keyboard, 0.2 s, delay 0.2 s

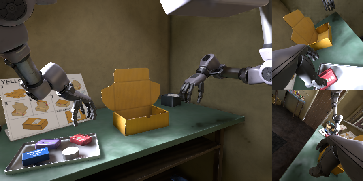R 273 202 844, -12 99 -7, -85 -14 -51, 62, tips 15 8 124, 24 85 125, 5 85 125, -14 85 121, -36 86 110. L -217 237 700, 2 100 3, -55 3 -83, 71, tips 15 -3 124, 24 -89 125, 5 -90 125, -15 -90 122, -36 -87 110. Base. Camera 1109, 0 17 99, 100 3 0

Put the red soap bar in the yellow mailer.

L> f1 s1
